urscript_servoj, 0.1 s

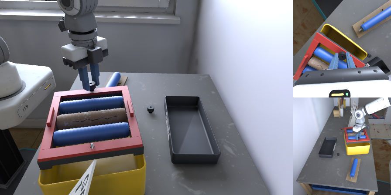R joints 15 11 113 0 56 -167, 485 -112 168, 0 1 -100, 46 89 1, 24. Torso joints 452. Camera 713 -589 482, -11 81 -58, 99 16 3
servoj([0.2607, 0.1877, 1.9794, 0.0072, 0.9725, -2.9229])
rq_move(200)
set_torso([0.452])

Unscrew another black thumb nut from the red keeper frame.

servoj([0.2608, 0.1895, 1.9747, 0.0082, 0.9840, -2.9237])
rq_move(165)
